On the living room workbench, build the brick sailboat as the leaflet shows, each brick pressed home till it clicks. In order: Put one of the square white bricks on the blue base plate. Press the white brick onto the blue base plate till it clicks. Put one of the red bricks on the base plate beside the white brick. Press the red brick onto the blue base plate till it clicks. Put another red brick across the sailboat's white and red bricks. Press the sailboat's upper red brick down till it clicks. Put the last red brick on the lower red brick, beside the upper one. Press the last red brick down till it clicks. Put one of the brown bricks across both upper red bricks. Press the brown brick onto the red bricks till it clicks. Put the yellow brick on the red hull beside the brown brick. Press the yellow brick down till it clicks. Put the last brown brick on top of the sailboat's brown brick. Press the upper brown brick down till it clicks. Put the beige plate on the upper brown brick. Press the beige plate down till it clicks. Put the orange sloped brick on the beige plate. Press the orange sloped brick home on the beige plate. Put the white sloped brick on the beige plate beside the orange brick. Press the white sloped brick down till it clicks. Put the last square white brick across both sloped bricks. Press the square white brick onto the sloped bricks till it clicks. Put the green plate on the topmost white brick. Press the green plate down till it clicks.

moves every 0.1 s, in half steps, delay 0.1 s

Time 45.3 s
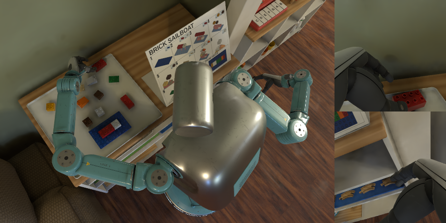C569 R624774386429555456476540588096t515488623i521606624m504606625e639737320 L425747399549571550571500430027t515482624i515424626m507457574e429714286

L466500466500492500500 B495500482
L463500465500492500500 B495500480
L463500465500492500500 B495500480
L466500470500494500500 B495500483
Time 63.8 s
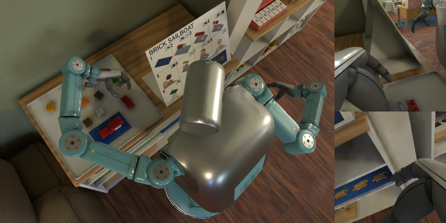C569 R637774377425555464485540591096t515488623i521606624m504606625e645737310 L466739363540581457426502433027t515482624i515424625m507457574e433712300

hold
hold
L503512495
L507528491
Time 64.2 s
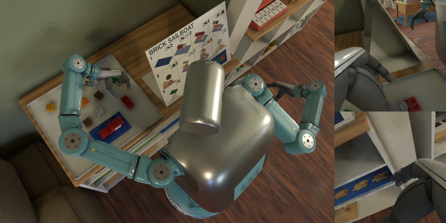C569 R637774377425555464485540591096t515488623i521606624m504606625e645737310 L465739363538582457425500434027t515482624i515424625m507457574e433710300

L512544488e494516487
L514556486e494520487
L514560486e495524483
L512560486498500500500e496526487
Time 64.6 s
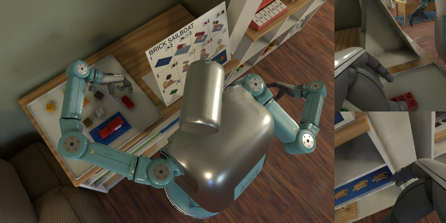C569 R637774377425555464485540591096t515488623i521606624m504606625e645737310 L467747361538582457425500434027t515482624i515424625m507457574e432714297

L509548490
L505534495
L502516498
L500506498
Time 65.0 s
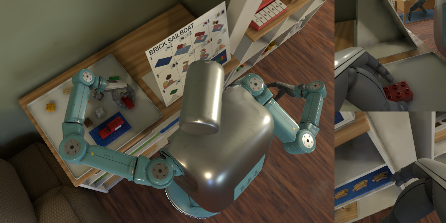C569 R637774377425555464485540591096t515488623i521606624m504606625e645737310 L469757359538582456425499434027t515482624i515424625m507457574e431718295

hold
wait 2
Lt500496501i500505500
hold
Lt500496500i500506500
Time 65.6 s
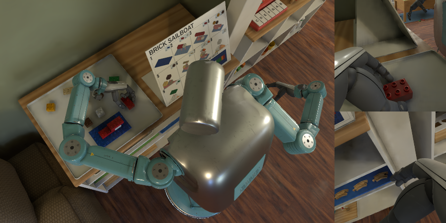C569 R637774377425555464485540591096t515488623i521606624m504606625e645737310 L469758359538582456425499434026t515482624i515426626m507457574e431719295

Lt500495500i500506500
Lt500495500i500506500
Lt500495500i500506500
Lt500497499i501504499
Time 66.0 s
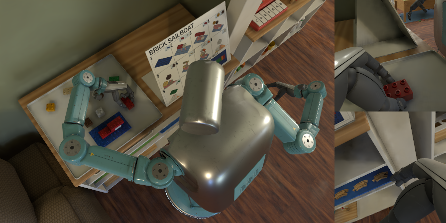C569 R637774377425555464485540591096t515488623i521606624m504606625e645737310 L469758359538582456425499434017t515477625i515432626m507457574e431719295

Lt501490497i502511497m500500498
Lt501483495i503517494m500500497
Lt501481495i502518494m500500497
Lt501481495i502518494m500500497
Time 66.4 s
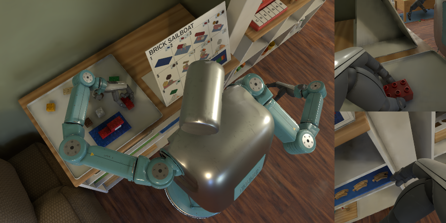C569 R637774377425555464485540591096t515488623i521606624m504606625e645737310 L469758359538582456425499434015t516475624i516434625m507457572e431719295

Lm500500497
Lm500500497
Lm500500497
hold
L500498500m500500497
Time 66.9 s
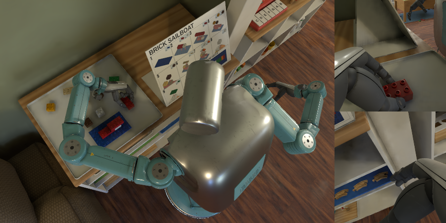C569 R637774377425555464485540591096t515488623i521606624m504606625e645737310 L469758359538582456425499434015t515475624i515435625m507456567e431719295

L500482500
L500460500
L497440496502492500500m500499498
L492428491500484500500e493464473
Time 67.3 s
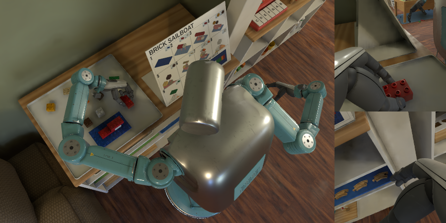C569 R637774377425555464485540591096t515488623i521606624m504606625e645737310 L469752359538582457425500434015t515475624i515435625m507456565e431717295

L489428484500474500500e492462451
L487436480500464500500
L481444473500460498500
L479450469500460498500
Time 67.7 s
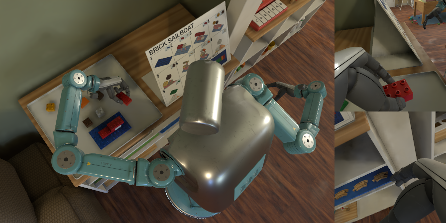C569 R637774377425555464485540591096t515488623i521606624m504606625e645737310 L467738356546582466441500419015t515475624i515435625m507455563e430710286

L478458467500460500500
L476464463500460500500
L473470460500460500500
L473476458500462500500
